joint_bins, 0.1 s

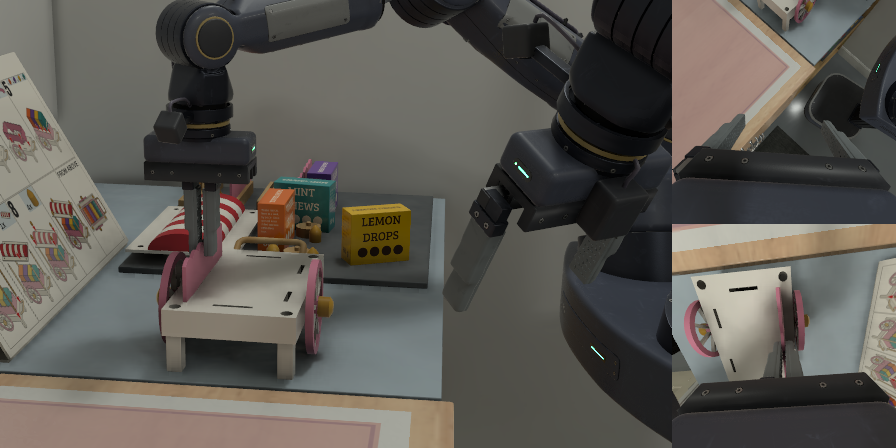R joints -22 64 5 44 -23 81 -49, 608 12 107, -1 -1 -100, 98 -19 -1, 5. L joints 38 2 -3 97 12 74 -107, 356 404 202, 22 -41 -88, -88 -47 0, 110. Torso joints 452. Base. Camera 546 1111 444, -7 -96 -28, -100 7 2

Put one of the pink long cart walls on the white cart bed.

128 128 128 128 128 128 128 30 128 128 128 128 128 128 128 255 128 128 128 128
